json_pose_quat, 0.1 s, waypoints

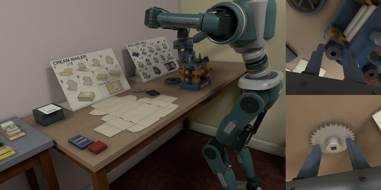R 655 -404 31, 35 -22 -91, 53 85 0, 46. L 367 61 179, 1 -1 -100, -94 -33 0, 33. Base. Camera -399 1211 471, 67 -66 -34, -73 -68 -10
{"right": {"position": [0.655, -0.404, 0.031], "rotation": [0.203, 0.271, 0.939, -0.060], "gripper": 0.046}, "left": {"position": [0.367, 0.061, 0.179], "rotation": [0.001, 0.816, -0.578, 0.006], "gripper": 0.033}, "base": [0.000, 0.000, 0.000]}

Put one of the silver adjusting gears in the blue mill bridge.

{"right": {"position": [0.658, -0.405, 0.024], "rotation": [0.205, 0.266, 0.940, -0.059]}, "left": {"rotation": [0.001, 0.817, -0.577, 0.004]}}
